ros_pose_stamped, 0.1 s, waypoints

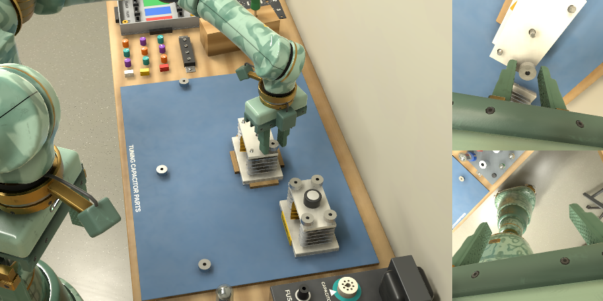R 385 -220 1308, -1 0 -100, 0 -100 0, 110. L 494 336 962, 0 0 -100, 67 74 0, 31. Base. Camera 663 -512 1864, -20 65 -73, 95 30 0
right_pose: {position: {x: 0.3850, y: -0.2205, z: 1.3078}, orientation: {x: -1.000, y: 0.000, z: 0.003, w: 0.000}}
right_gripper: {position: 0.1100}
left_pose: {position: {x: 0.4938, y: 0.3357, z: 0.9625}, orientation: {x: 0.359, y: 0.933, z: -0.001, w: 0.001}}
left_gripper: {position: 0.0311}
base: {forward: 0.0000, left: 0.0000, turn_left: 0.000}

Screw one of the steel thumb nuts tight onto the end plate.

right_pose: {position: {x: 0.3856, y: -0.2210, z: 1.3084}, orientation: {x: -1.000, y: 0.000, z: 0.001, w: 0.000}}
left_pose: {position: {x: 0.4938, y: 0.3357, z: 0.9625}, orientation: {x: -0.007, y: 1.000, z: -0.001, w: 0.001}}
left_gripper: {position: 0.0284}
base: {forward: -0.0002, left: -0.0001, turn_left: -0.001}
